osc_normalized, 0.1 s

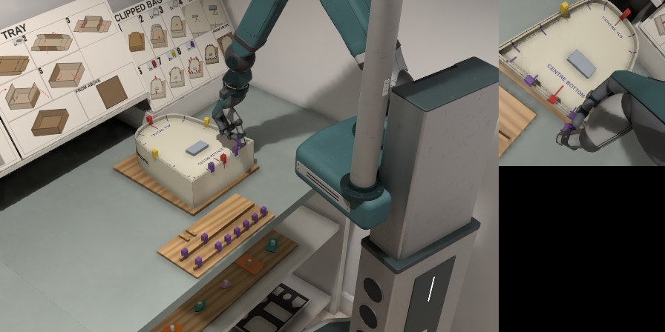R 405 173 940, -48 -11 -87, 84 24 -49, 8, tips 22 16 125, 20 37 111, 5 40 64. Base. Camera -830 993 1979, 65 -46 -60, -57 -82 1

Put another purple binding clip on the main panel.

[0.068, -0.079, -0.029, -0.003, -0.014, -0.009, 1.00, 0.000, 0.000, 0.000, 0.000, 0.000, 0.000, 0.000, 0.000, 0.000, 0.000, 0.000, 0.000]
